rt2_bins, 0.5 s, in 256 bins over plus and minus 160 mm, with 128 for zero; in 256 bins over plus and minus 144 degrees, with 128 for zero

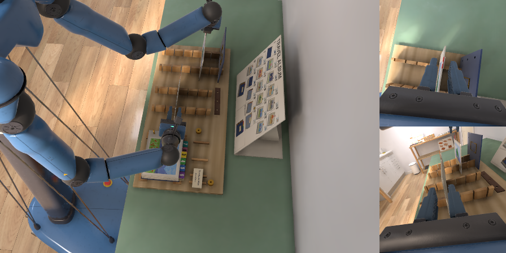R 457 133 137, 3 98 -17, 99 -5 -11, 24. L 572 538 201, -6 55 -83, 99 -6 -11, 24. Base. Camera 545 -805 1399, -2 57 -82, 100 4 0

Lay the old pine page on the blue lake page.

0 130 158 123 128 128 128 190 128 128 128 128 128 128 190 128 128 128
